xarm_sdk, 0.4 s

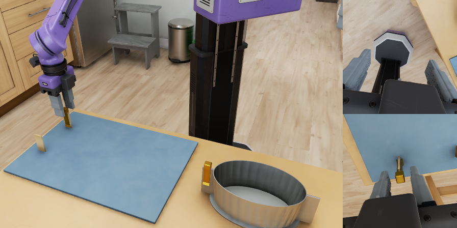R 95 -662 828, 0 1 -100, 67 -74 0, 36. L 480 -13 1110, 0 0 -100, 0 -100 0, 94. Base. Camera 959 -703 1349, -75 34 -56, 42 91 -1
right.set_servo_cartesian([95.0, -661.7, 828.2, -179.7, -0.2, 42.3])
right.set_gripper_position(323)
left.set_servo_cartesian([480.2, -12.8, 1109.5, -180.0, 0.0, 0.0])
left.set_gripper_position(850)
base.move(0.0, 0.0, 0.0)

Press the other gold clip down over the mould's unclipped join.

right.set_servo_cartesian([94.9, -662.1, 830.2, -179.7, -0.2, 42.3])
right.set_gripper_position(0)
left.set_servo_cartesian([480.2, -12.9, 1109.5, -180.0, 0.0, 0.0])
